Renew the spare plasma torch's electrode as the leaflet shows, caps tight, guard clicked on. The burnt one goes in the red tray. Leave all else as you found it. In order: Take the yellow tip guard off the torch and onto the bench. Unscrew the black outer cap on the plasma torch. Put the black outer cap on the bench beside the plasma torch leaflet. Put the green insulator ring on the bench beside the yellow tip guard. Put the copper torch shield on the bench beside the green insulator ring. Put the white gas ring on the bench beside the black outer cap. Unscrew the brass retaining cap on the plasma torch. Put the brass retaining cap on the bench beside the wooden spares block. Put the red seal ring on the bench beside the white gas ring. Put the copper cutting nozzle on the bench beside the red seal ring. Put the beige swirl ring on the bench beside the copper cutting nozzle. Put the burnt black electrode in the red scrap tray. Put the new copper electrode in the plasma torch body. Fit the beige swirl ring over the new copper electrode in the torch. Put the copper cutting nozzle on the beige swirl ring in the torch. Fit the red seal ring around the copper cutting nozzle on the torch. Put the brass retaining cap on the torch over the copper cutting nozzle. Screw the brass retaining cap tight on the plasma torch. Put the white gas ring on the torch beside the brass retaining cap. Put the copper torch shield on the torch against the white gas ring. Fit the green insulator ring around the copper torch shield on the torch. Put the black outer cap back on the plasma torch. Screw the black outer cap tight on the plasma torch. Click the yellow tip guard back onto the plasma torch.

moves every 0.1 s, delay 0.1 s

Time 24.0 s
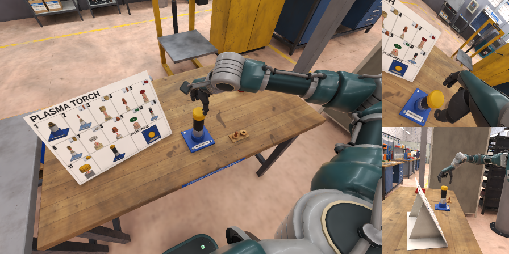C553 R508609357500600500459501591063t515508625i524586626m507586625r490541566l478539560e597559308 E476553

R499524501
R500519499
R499510499
R500504498501500500500
hold
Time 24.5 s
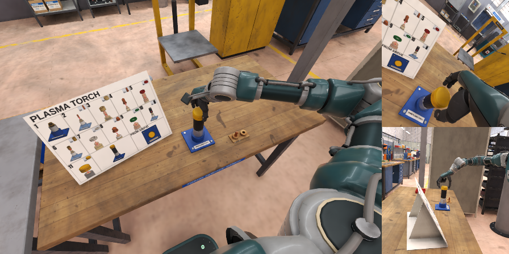C553 R508618358501600500459501591063t515508625i524586626m507586625r490541566l478539560e597562308 E476553

hold
R499499499
Rt500502500i500498500m500497500
Rt500505500i500496500m500495500
hold
Rt500504500i500496500m500495500
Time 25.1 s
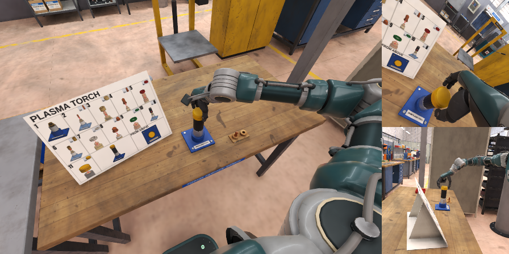C553 R508619358500600500459500591058t515510625i524583626m507583625r490541566l478539560e597562308 E476553

Rt500504500i500495500m500495500
Ri500495500m500495500
Rt500499500i500495500m500495500
Ri500494500m500495500
Ri500494500m500495500
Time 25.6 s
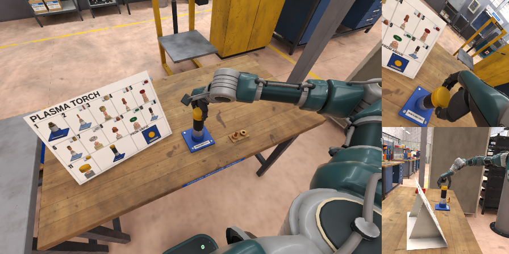C553 R508619358500600500459500591048t515513625i524577626m507576625r490541566l478539560e597562308 E476553

Ri500499500m500495500
Rt500501500i500498500m499500500
Rt500511499i499494499m500496499r500500499l501500499
Rt501521497i499489498m499492497r500500497l501500497
Rt502527495i499485497m500488496
Rr500500497l501500497
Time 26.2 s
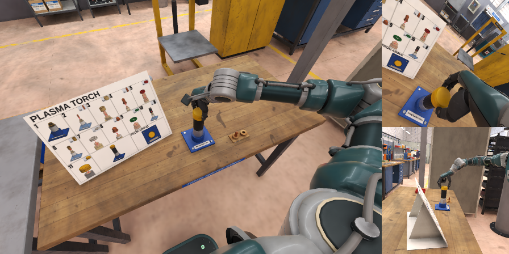C553 R508619358500600500459500591044t515515624i524574626m506572625r490541564l479539557e597562308 E476553

Rt502527494i498483496m500486496r500500497l501500497
hold
Rr500500497l500500498
Rr500500497l500500498
R499498498
R499492498t502519497i499487497m500490497r500501497l500501498
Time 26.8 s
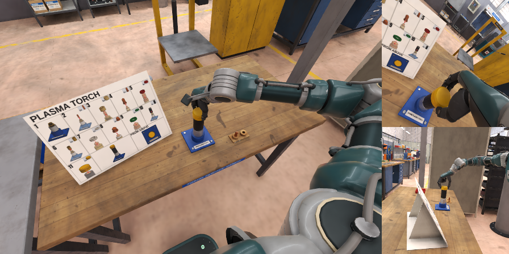C553 R508619358500600500459500591043t515515624i524574626m506572625r491540559l479539553e597562308 E476553

R500484498
R501473499t502522496i498486497m499489497
R504470500t502520497i498488498m499491497r499501499l500501499
R515472505
R529479510r499501499l500501499
